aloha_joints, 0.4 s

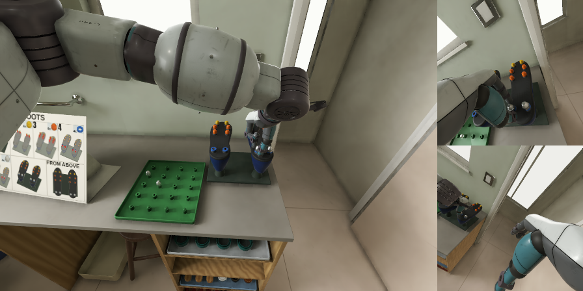R joints 105 82 -17 124 -85 110 -142, 468 -433 470, 0 0 -100, 100 0 0, 119, tips 21 -14 152, 30 130 154, 6 130 155. L joints 141 16 -106 107 70 -87 113, 710 -102 173, 1 -2 -100, -94 -34 -1, 10, tips 21 -36 153, 23 -80 155, 9 -55 93. Torso joints 369. Base. Head 3 36. Camera 243 4 514, 81 4 -59, 5 -100 0
[2.469, 0.276, -1.852, 1.865, 1.214, -1.514, 1.967, 0.09, 0.021, -0.036, 0.153, 0.023, -0.080, 0.155, 0.009, -0.055, 0.093, 1.838, 1.433, -0.302, 2.164, -1.476, 1.915, -2.472, 1.00, 0.021, -0.014, 0.152, 0.030, 0.130, 0.154, 0.006, 0.130, 0.155, 0.369, 0.000, 0.000, 0.000, 0.053, 0.628]

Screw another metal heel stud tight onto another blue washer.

[2.491, 0.057, -1.917, 1.572, 1.623, -1.846, 2.613, 0.09, 0.022, -0.036, 0.153, 0.023, -0.079, 0.155, 0.009, -0.055, 0.093, 1.832, 1.438, -0.301, 2.166, -1.473, 1.907, -2.472, 1.00, 0.021, -0.014, 0.152, 0.030, 0.130, 0.154, 0.006, 0.130, 0.155, 0.370, 0.000, 0.000, 0.000, 0.053, 0.628]
